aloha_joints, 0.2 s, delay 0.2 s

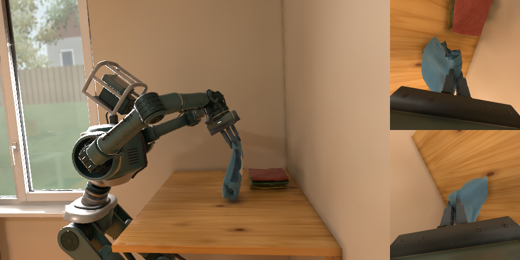R joints 125 19 -105 84 -80 78 -19, 547 -51 259, 44 2 -90, -89 12 -44, 7. L joints 108 28 -82 87 87 -88 -34, 560 89 258, 43 -13 -89, 90 -3 44, 8. Torso joints 266. Base. Camera 579 -1209 451, -16 98 -11, 99 15 -6
[1.879, 0.495, -1.424, 1.513, 1.511, -1.528, -0.599, 0.07, 2.181, 0.327, -1.827, 1.475, -1.397, 1.366, -0.337, 0.06, 0.266, 0.000, 0.000, 0.000]

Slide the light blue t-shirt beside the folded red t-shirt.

[1.841, 0.425, -1.441, 1.318, 1.409, -1.378, -0.762, 0.05, 2.140, 0.252, -1.882, 1.315, -1.515, 1.283, -0.347, 0.05, 0.266, 0.000, 0.000, 0.000]
